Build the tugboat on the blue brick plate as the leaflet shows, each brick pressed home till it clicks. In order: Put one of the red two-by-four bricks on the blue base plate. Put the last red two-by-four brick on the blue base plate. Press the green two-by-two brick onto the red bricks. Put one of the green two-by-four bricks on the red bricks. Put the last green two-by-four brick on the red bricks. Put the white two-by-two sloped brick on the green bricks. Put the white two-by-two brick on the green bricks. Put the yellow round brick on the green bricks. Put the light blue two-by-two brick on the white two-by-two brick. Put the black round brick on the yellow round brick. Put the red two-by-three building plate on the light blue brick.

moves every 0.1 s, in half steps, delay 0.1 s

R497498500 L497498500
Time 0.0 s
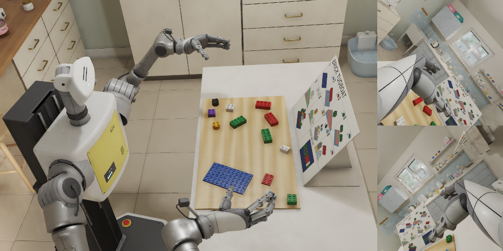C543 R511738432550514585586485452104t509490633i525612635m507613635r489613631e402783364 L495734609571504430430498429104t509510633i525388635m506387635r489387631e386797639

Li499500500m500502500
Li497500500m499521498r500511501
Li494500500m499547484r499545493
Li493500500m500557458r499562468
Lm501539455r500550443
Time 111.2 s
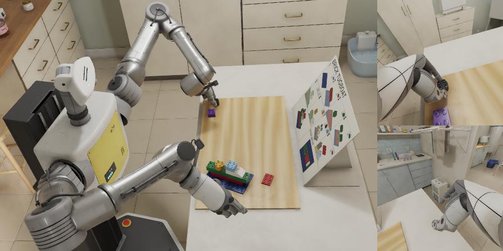C543 R501743429548582531554500416033t513517634i516585635m507547580r489543571e405682374 L489799608536593502506500400014t515472634i516431635m507453575r489456566e436712645

Lt504464486m500500497r500499497
Lt504464486m500500497r500499497
Lt504464486m500500497r500499497
Lt504464486m500499497r500499498
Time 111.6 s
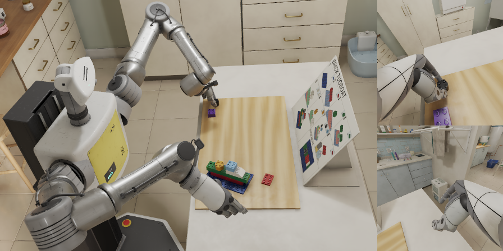C543 R501743429548582531554500416033t513517634i516585635m507547580r489543571e405682374 L489799607536593502506500400014t515472634i516431635m507453571r489455562e436712645

Lt504464486r500499499
L500486497t504464486r500499499
L505470494t504464486m500499499
L517450483500504500500t504464486
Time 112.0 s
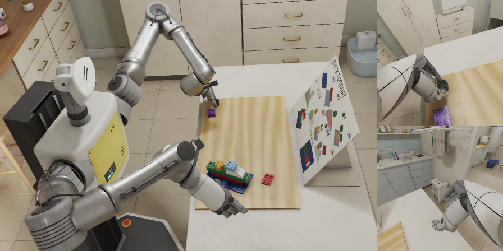C543 R501743429548582531554500416033t513517634i516585635m507547580r489543571e405682374 L489798607536593503506500400014t515472634i516431635m507452568r489454560e436712645

L535436463500510500500t504464486
L544432441500512500500t504464486
L541438424500514500500t504464486
L535446411499514498500t503464486
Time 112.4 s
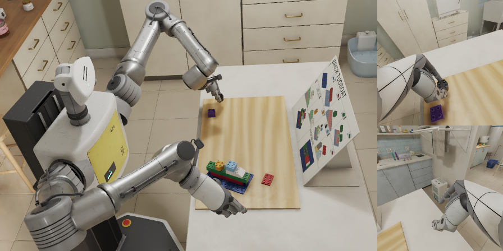C543 R501743429548582531554500416033t513517634i516585635m507547580r489543571e405682374 L495786600536593500501500400015t515472634i516431635m507451568r489454560e439709643

L527454404499514498500t503464486
L520462402502516499500t503464486
L515468398502516499500t503464486
L511472396500514500500t503464486
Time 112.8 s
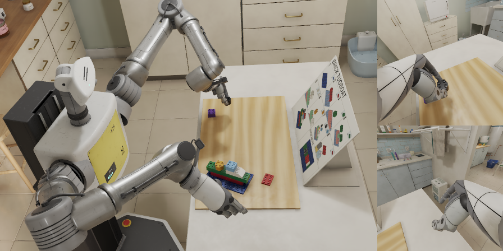C543 R501743429548582531554500416033t513517634i516585635m507547580r489543571e405682374 L502776581536593497490501400015t515472634i516431635m507451568r489454560e456700630

L507476394498514501500t503464486e571462410
L505480393498516501500t503464486e564464407
L499484392499516498500t503464486e559470404
L496490392499516498500t503464486e556478400
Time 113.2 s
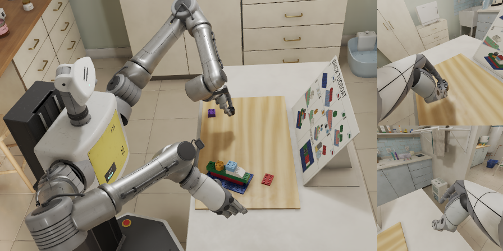C543 R501743429548582531554500416033t513517634i516585635m507547580r489543571e405682374 L504772558535593494480501402015t515472634i516431635m507451568r489454560e471692612

L495494393500516500500t503464486e550482398
L490496394498514501500t503464486e544486397
L483500394497514500500t503464486e539490396
L477506396499516498500t503464486e533496392
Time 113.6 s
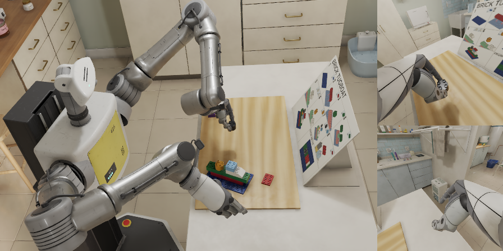C543 R501743429548582531554500416033t513517634i516585635m507547580r489543571e405682374 L503770535534593491470502405015t515472634i516431635m507451568r489454560e482688590

L472514399500516500500t503464486e528502391
L462520406498514501500t503464486
L452530419498514501500t503464486
L454534442498512501500t503464486
